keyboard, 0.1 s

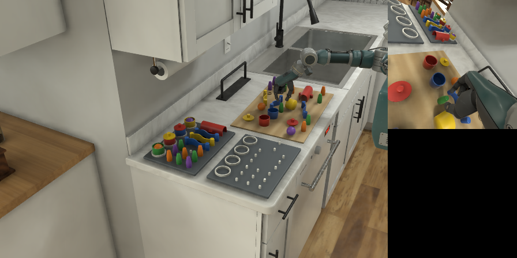R 367 875 1687, -1 100 0, -100 -1 3, 14, tips 15 27 124, 15 67 125, 6 44 74, -10 40 66, -22 39 60. Base. Camera 955, -3 52 86, 100 5 0

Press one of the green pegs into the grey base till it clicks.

> a1 f8
